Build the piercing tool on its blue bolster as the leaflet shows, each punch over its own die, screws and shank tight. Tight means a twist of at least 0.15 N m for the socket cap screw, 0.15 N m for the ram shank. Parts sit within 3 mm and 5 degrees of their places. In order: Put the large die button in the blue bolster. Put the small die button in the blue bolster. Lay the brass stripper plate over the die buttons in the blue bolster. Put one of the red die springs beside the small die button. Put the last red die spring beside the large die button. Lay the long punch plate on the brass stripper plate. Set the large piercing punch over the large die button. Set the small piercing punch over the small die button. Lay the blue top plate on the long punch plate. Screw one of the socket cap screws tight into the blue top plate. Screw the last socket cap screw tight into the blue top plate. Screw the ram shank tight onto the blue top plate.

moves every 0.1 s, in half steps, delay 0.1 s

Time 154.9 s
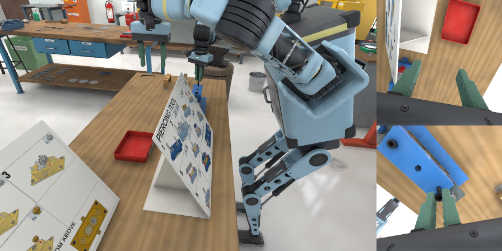C534 R517598500500600500420500560011e544551574 L473556424500600500401500512057e529513373

R500508500
hold
hold
R500506500
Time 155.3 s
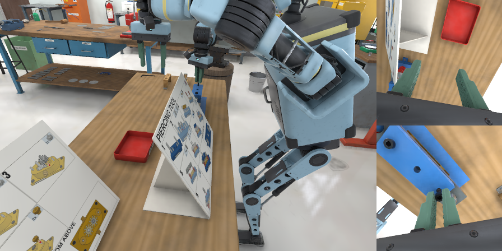C534 R517599500500600500420500560011e544551574 L473556424500600500401500512057e529513373

R500514500
R500518500
R500516500
hold
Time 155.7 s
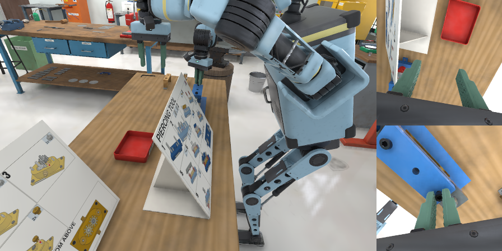C534 R517602500500600500420500560011e544553574 L473557424500600500401500512057e529513373

hold
R500504500500544500500e501494502
R500504500499590498500
R500504500499606498500
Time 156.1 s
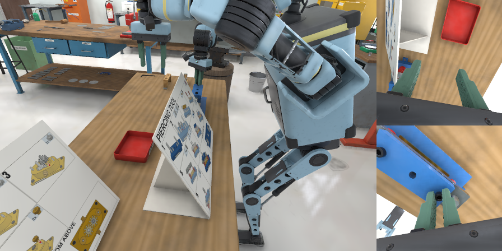C534 R517602500500600500436500577011e544552574 L473557424500600500401500512057e529513373

R501504502500606500500
R501504502500606500500e501498502
R501504502499610498500
R500504500499610498500
